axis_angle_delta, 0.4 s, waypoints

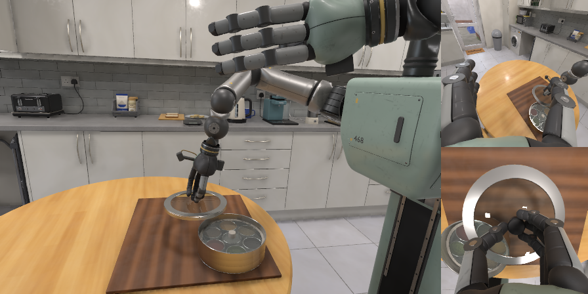R 567 -216 887, 25 -2 -97, 1 -100 3, 26, tips 0 -20 144, 23 12 145, 0 24 148, -23 12 145. L 538 157 1287, 77 -60 -23, -61 -79 0, 126, tips 0 76 145, 23 -74 147, 0 -74 147, -23 -74 147. Base. Camera 650 519 1249, -20 -94 -26, -98 20 3

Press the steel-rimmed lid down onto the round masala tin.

right position: -6.4 8.5 0.0; rotation: 1.00 -0.03 0.08 1.9; gripper: 1.2; thumb: 0.0 0.9 -0.3; middle: 0.0 -1.7 -0.5; ring: 0.0 0.1 0.0
left position: 0.0 0.0 0.0
base: 0.0 0.0 0.0
